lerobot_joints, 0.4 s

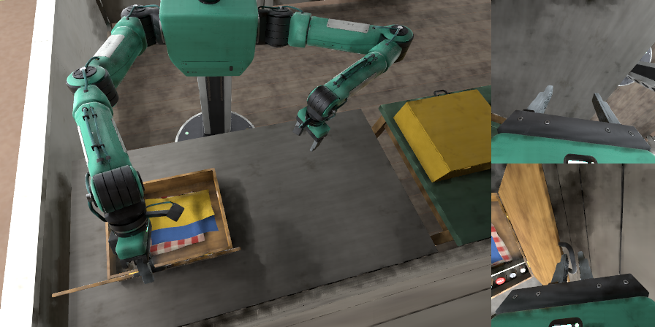R joints 105 10 -85 36 83 -70 -74, 910 -138 445, 60 11 -80, 78 15 61, 20. L joints 112 68 -107 123 99 -89 -6, 465 327 245, -1 0 -100, -87 -49 1, 80. Torso joints 644. Base. Camera 990 27 1092, -45 8 -89, 7 100 6
{"right_j1.pos": 105.0, "right_j2.pos": 10.4, "right_j3.pos": -84.9, "right_j4.pos": 35.8, "right_j5.pos": 82.5, "right_j6.pos": -70.2, "right_j7.pos": -74.2, "right_grip.pos": 18, "left_j1.pos": 112.3, "left_j2.pos": 68.0, "left_j3.pos": -107.3, "left_j4.pos": 123.3, "left_j5.pos": 98.9, "left_j6.pos": -88.5, "left_j7.pos": -6.4, "left_grip.pos": 72, "t1.pos": 644.4, "forward.pos": 0.0, "left.pos": 0.0, "turn_left.pos": 0.0}

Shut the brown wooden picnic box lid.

{"right_j1.pos": 105.0, "right_j2.pos": 10.6, "right_j3.pos": -85.0, "right_j4.pos": 36.2, "right_j5.pos": 82.4, "right_j6.pos": -70.0, "right_j7.pos": -74.0, "right_grip.pos": 9, "left_j1.pos": 112.3, "left_j2.pos": 68.0, "left_j3.pos": -107.3, "left_j4.pos": 123.3, "left_j5.pos": 98.9, "left_j6.pos": -88.5, "left_j7.pos": -6.4, "left_grip.pos": 72, "t1.pos": 644.4, "forward.pos": 0.0, "left.pos": -0.1, "turn_left.pos": 0.0}
